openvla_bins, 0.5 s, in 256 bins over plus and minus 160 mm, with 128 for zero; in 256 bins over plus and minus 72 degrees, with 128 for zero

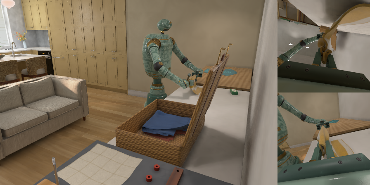R 523 -118 2010, 48 -21 85, 88 14 -46, 14. L 620 -174 2180, -47 31 -82, 88 13 -46, 15. Base. Camera 1405, -1 -95 -30

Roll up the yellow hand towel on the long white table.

132 123 125 132 129 127 24 133 122 125 125 128 130 25 128 128 128
